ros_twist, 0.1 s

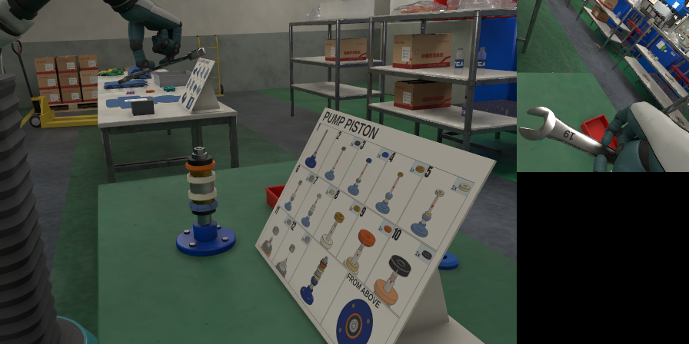R 531 -493 1145, 8 7 -99, 78 62 10, 6, tips 18 32 107, 18 61 109, 7 45 63, -11 43 56, -22 42 51. Base. Camera 496 -1424 1209, 22 93 -29, 97 -24 -4

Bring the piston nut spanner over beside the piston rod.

twist: {linear: {x: 0.000, y: 0.000, z: 0.000}, angular: {x: 0.00, y: 0.00, z: 0.00}}
gripper: {position: 0.000}
thumb: {thumb_x: 0.000, thumb_y: 0.000, thumb_z: 0.000}
index: {index_x: 0.000, index_y: 0.000, index_z: 0.000}
middle: {middle_x: 0.000, middle_y: 0.000, middle_z: 0.000}
ring: {ring_x: 0.000, ring_y: 0.000, ring_z: 0.000}
little: {little_x: 0.000, little_y: 0.000, little_z: 0.000}
cmd_vel: {linear: {x: 0.009, y: -0.171}, angular: {z: 0.09}}
